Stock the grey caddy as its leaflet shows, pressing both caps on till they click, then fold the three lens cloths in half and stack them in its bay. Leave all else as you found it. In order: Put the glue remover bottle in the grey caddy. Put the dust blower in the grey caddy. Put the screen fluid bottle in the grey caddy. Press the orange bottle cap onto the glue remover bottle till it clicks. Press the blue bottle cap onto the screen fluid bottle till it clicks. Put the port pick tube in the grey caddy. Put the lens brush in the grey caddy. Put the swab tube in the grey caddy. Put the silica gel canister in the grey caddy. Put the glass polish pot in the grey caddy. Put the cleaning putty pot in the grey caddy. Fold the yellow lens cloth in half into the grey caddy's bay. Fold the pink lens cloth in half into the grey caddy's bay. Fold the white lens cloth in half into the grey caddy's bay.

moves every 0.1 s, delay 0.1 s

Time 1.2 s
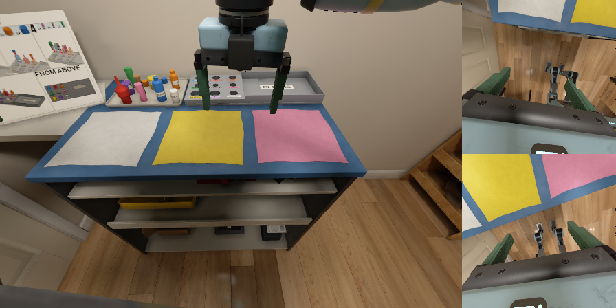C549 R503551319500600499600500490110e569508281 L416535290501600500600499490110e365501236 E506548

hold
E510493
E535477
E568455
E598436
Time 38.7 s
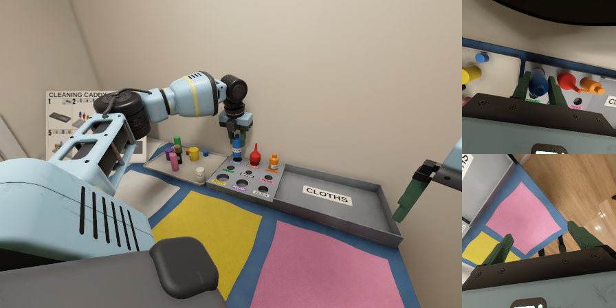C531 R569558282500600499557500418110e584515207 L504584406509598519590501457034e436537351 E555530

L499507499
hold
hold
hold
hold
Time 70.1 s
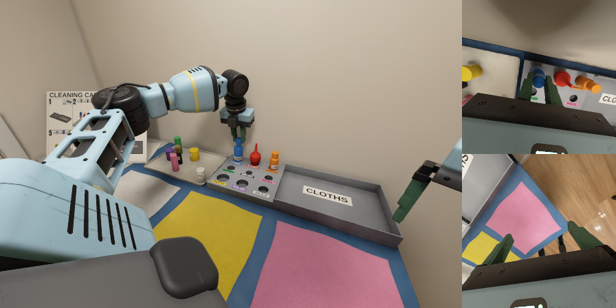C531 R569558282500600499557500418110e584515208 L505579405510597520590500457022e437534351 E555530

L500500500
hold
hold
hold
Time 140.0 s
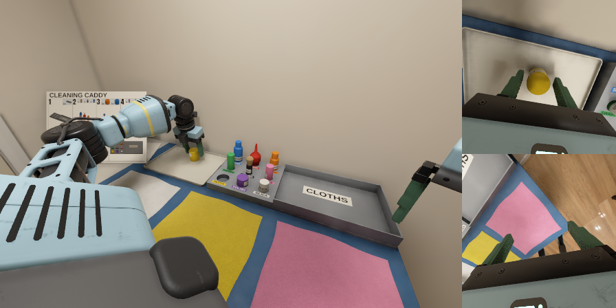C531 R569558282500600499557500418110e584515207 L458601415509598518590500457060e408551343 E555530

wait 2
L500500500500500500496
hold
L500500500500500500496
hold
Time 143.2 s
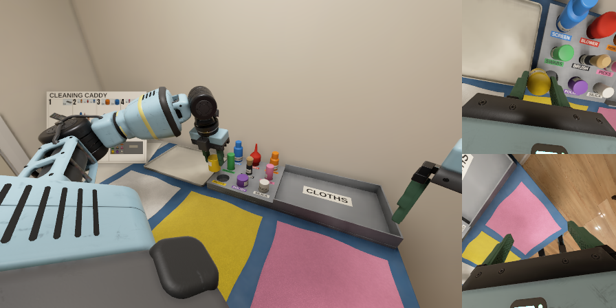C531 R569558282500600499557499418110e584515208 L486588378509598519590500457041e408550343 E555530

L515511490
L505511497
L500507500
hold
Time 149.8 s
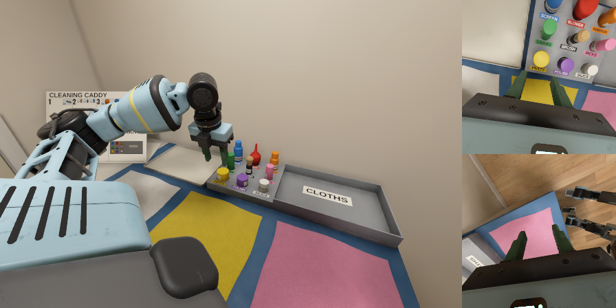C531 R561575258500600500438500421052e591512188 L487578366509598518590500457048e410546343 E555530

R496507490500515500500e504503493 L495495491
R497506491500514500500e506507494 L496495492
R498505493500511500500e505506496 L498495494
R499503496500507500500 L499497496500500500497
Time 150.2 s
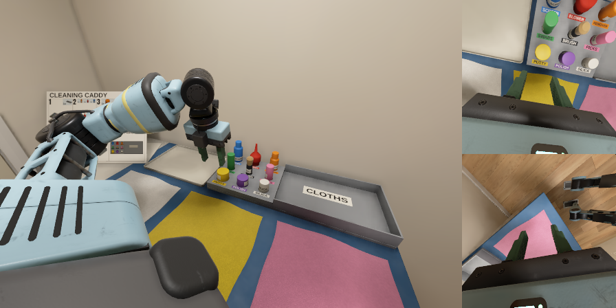C531 R560578254500600500422500438048e593513185 L485575362509598518590500457048e409547343 E555530

R499502498 L499499498500500500497
hold
R500500500500500500500
hold
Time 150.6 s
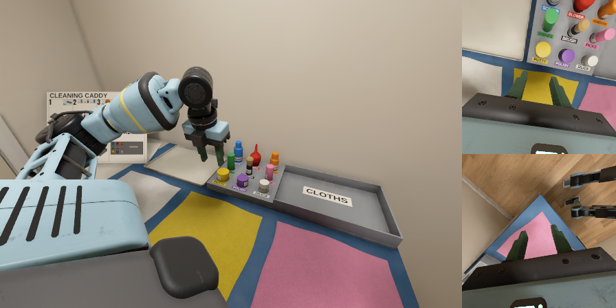C531 R559579253500600500418500443048e593514184 L485575361509598518590500457045e408548343 E555530

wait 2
B500501501
B500502505
B500504509
B500505513
B500505513
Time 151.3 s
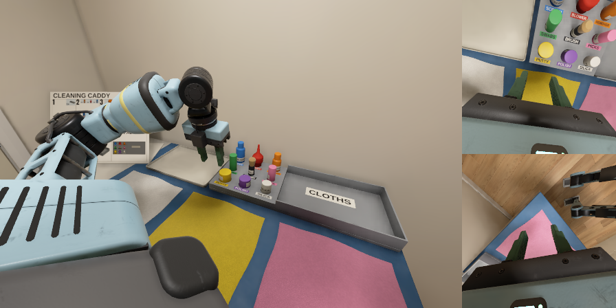C531 R559579253500600500418500443048e593514185 L485575361508598519590500457045e408548343 E555530

B500505512
B500504508
hold
hold
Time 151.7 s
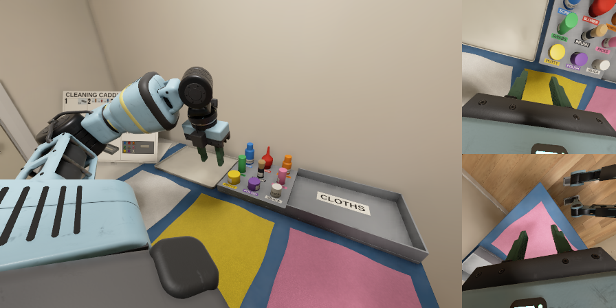C531 R559579253500600500418500443048e593514184 L485575361509598518590500457045e409548343 E555530

hold
hold
hold
hold
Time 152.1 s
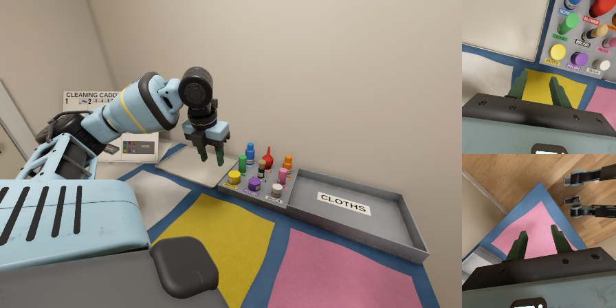C531 R559579253500600500418500443048e593514185 L485575361509598518590500457045e408548343 E555530

hold
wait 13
B500500501
B499503508
B496508521
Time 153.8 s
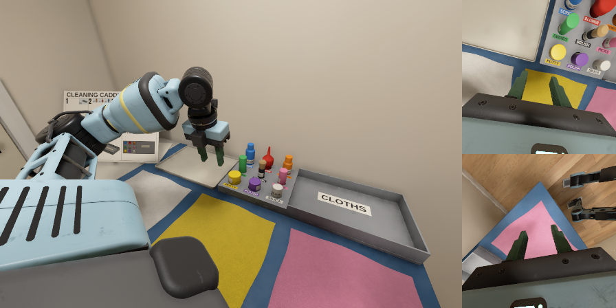C531 R559579253500600500418500443048e593514184 L485575361508598518590500457045e409548343 E555530

B494514536
B491518550
B489522560
B488524567
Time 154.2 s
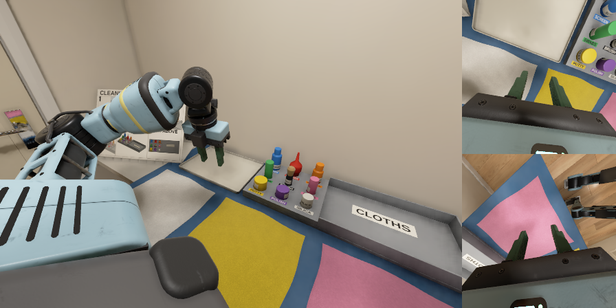C531 R559579253500600500418500443048e594514181 L485575361508598518590500457045e413548343 E555530

B487525570
B487525570
B488524567
B490521559
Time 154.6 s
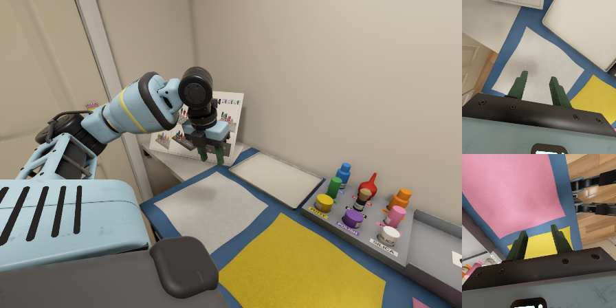C531 R559579253500600500418500443048e594514180 L485575361509598518590500457045e413548343 E555530

B492517547
B494512534
B496507520
hold
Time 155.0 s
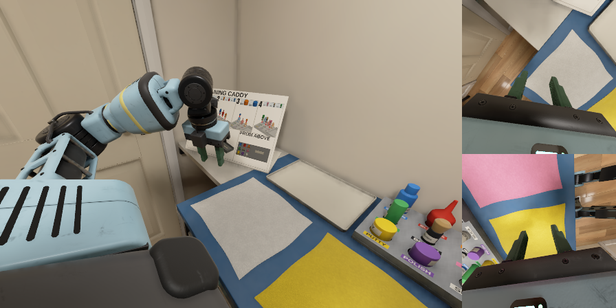C531 R560579253500600500418500443048e594514183 L485575361509598518590500457045e410548343 E555530

hold
hold
hold
hold
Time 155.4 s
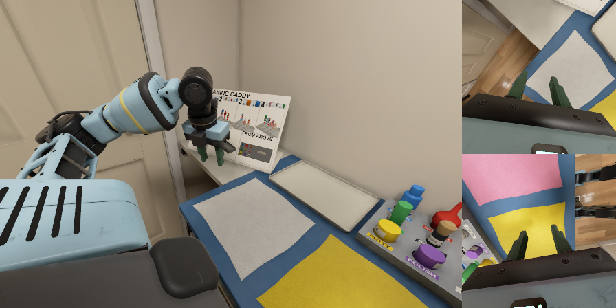C531 R559579253500600500418500443048e593514185 L485575361509598519590500457045e408548343 E555530

hold
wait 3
L500501500
L499502500499501500500
L499503500
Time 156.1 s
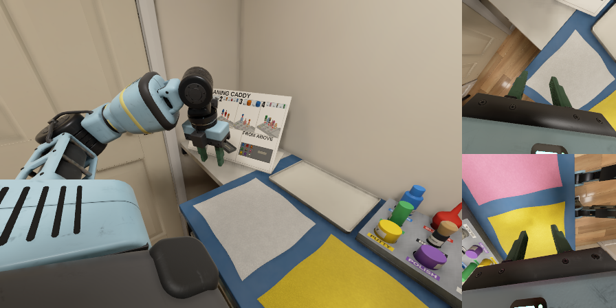C531 R559579253500600500418500443048e593514184 L485575361509598518590500457045e409548343 E555530

L499504500499502499500
L499505499498502499500
L499505499497503499500
L500506498497503499500
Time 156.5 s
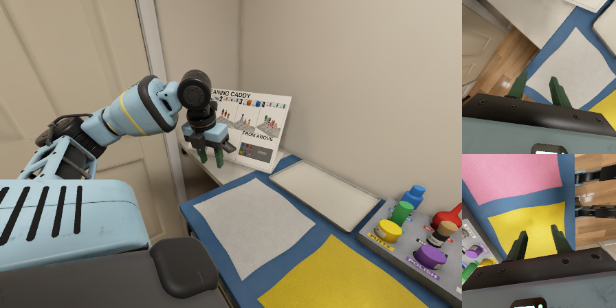C531 R559579253500600500418500443048e593514184 L484577360510598516589498455045e408550343 E555530

L501508498497504499500
Re500500500 L501509497497505498500e499513499
L502510496496506498500e499516499
L504510495495507497500e502514500
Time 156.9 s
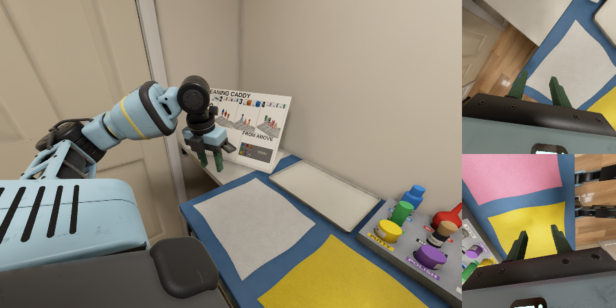C531 R559579253500600500418500443048e593514184 L484580360512599511586495450045e407553342 E555530

L506512494495507497500e502515500
L508512493496508497500e504516501
L510512492496510497500e504516501
L512512490495511496500e506518501
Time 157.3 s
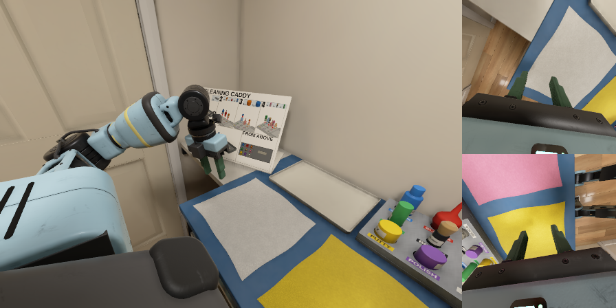C531 R559579253500600500418500443048e593514184 L487585357518598502579487441045e408560342 E555530

L515511489495511496500e508518502
L517511487495512496500e511518503
L520510485496514495500e514515504
L522509484496515495500e517515505
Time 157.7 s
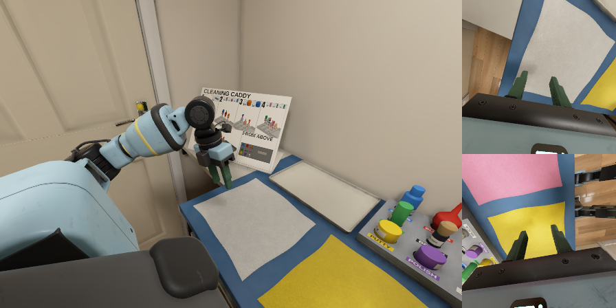C531 R559579253500600500418500443048e593514184 L494590352523597491567478429045e412568343 E555530

L524507482496516495500e518516505
L526505480497517494500e520514505
L527504478498518494500e522510506
L527503477499518495500e525507507
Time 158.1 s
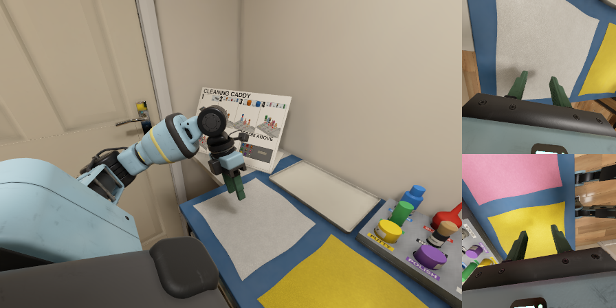C531 R559579253500600500418500443048e593514184 L504594344527594480545469416045e420574345 E555530

L528501476499519495500e527505507
L528499475500520495500e528502507
L527498474501520495500e529498507
L525497473502520495500e530497506
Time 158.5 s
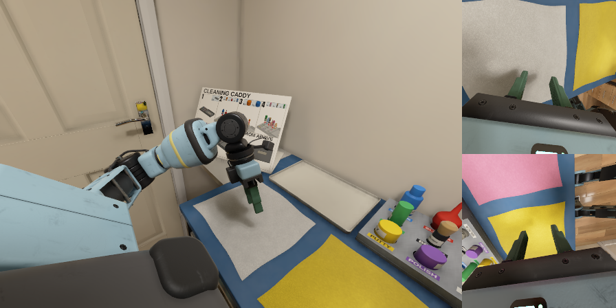C531 R559579253500600500418500443048e593514184 L517594333527592471516466407045e432576348 E555530

L523496473503520496500e529493506
L522495474503520497500e531491505
L520495475504520497500e529487505
L518495476505520497500e528485504
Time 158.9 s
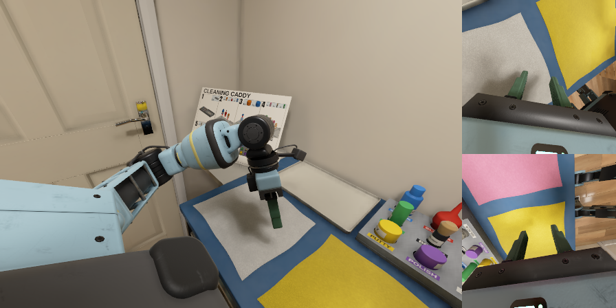C531 R559579253500600500418500443048e593514185 L527592321522592467485470406045e445574351 E555530

L515495477506519498500e527484503
L513496479506518499500e526481502
L511497482507517499500e524479501
L510496484507516500500e523478500
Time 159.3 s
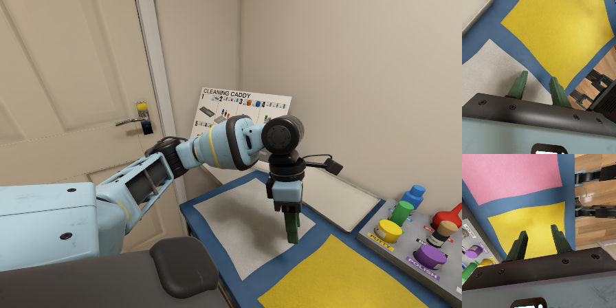C531 R559579253500600500418500443048e593514184 L534590310515594469457479412045e458566352 E555530

L508497486508515500500e521478499
L506498489508514500500e518478498
L505498491507513501500e515477498
L504498493507511502500e515477497
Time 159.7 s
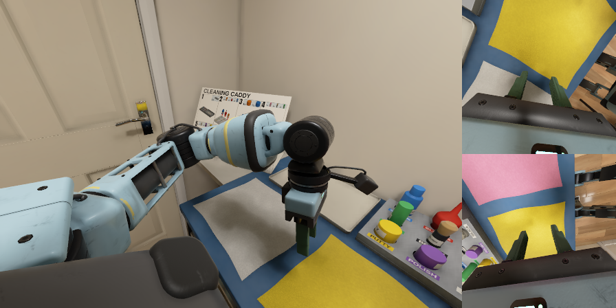C531 R559579253500600500418500443048e593514185 L538589304509597478437489423045e467556352 E555530

L503499495507510502500e514479496
L502499496507510501500e511480496
L502498498507509501500e510482496
L501498499506507501500e508482496
